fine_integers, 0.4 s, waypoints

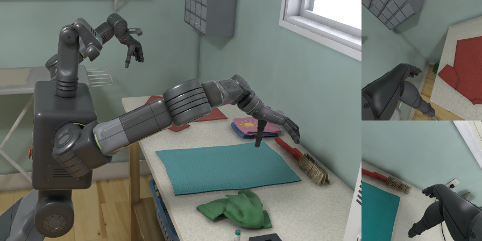R 660 -166 1031, 20 -10 -98, 93 -28 22, 96, tips 15 -12 123, 21 106 124, 4 106 125, -13 107 122, -28 104 102. L 372 682 1055, 0 -1 -100, -71 -70 0, 96, tips 15 12 123, 21 -106 124, 4 -106 125, -13 -107 122, -28 -104 102. Base. Camera -1 -1268 1638, 27 87 -40, 96 -28 3
66023,-16640,103146,23648,17453,1487,9600,1495,-1203,12307,2110,10565,12424,396,10633,12532,-1253,10669,12163,-2815,10436,10223,37181,68205,105464,28912,-12149,50,9600,1508,1201,12308,2108,-10566,12423,399,-10619,12530,-1252,-10691,12154,-2812,-10439,10221,0,0,0

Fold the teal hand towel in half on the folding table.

70796,-14185,100269,21410,21249,1909,9600,1492,-1200,12307,2112,10562,12425,393,10631,12533,-1256,10666,12164,-2816,10434,10224,36242,78031,104257,29937,-9548,-40,9600,1507,1201,12308,2108,-10566,12424,399,-10619,12530,-1252,-10691,12154,-2812,-10438,10221,-1,3,0
